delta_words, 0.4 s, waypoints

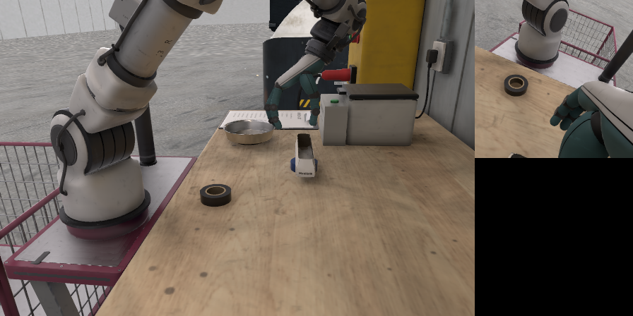R 118 214 748, 8 96 -26, -98 12 16, 58, tips 16 14 125, 21 85 126, 4 89 125, -12 89 122. Camera 341, -1 37 93, 100 4 0

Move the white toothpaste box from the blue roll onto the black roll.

R right 20 down 32 away 37 tipaway 14 ccw 7 tipright 2 open 9t499492500i500502500m500499500
